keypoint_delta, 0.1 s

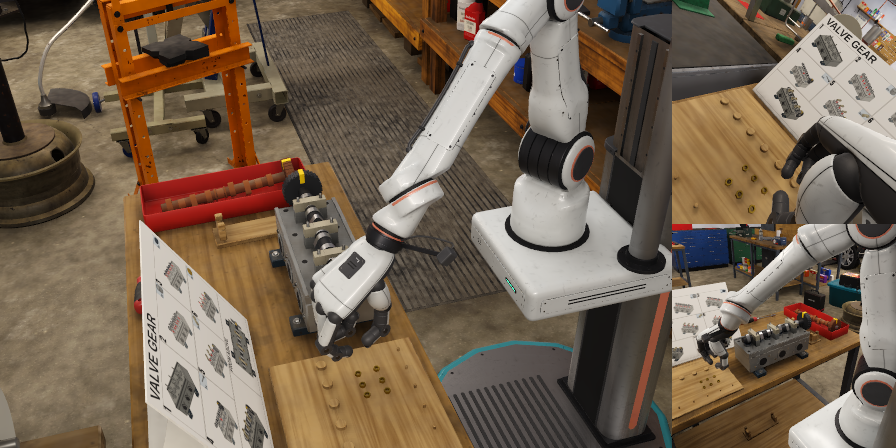R -14 899 944, 1 100 1, -85 1 -52, 9, tips 24 43 155, 26 85 157, 9 62 105, -14 58 93, -30 56 85. Base. Camera 958, -3 56 83, 100 5 0

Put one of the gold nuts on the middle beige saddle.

R500512500504500501496500496t500500498i500497498m500500499r500500499l500500499 B500500500
